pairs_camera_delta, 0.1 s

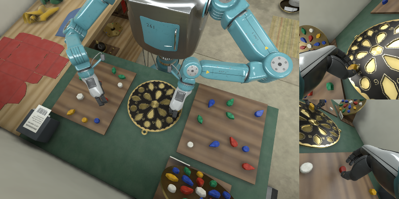R -222 -13 764, 8 39 92, 30 87 -39, 33, tips 15 22 124, 21 71 125, 4 71 125. L 116 42 737, 7 39 92, 38 -86 34, 17, tips 15 -30 124, 21 -61 125, 4 -62 125. Base. Camera 732, -7 -39 -92

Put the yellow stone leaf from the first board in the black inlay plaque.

R: position x=+3 y=+3 z=+8 rotation rx=+0.1 ry=+0.4 rz=+1.5 grip=-1 index index_x=+0 index_y=-1 index_z=+0 middle middle_x=+0 middle_y=+0 middle_z=+0 | L: position x=-1 y=+1 z=+1 rotation rx=+0.0 ry=-0.1 rz=-0.8 grip=-15 thumb thumb_x=+1 thumb_y=-10 thumb_z=-3 index index_x=+0 index_y=+6 index_z=-2 middle middle_x=+0 middle_y=+3 middle_z=-1 | base forward=+0 left=+0 turn_left=+0.0
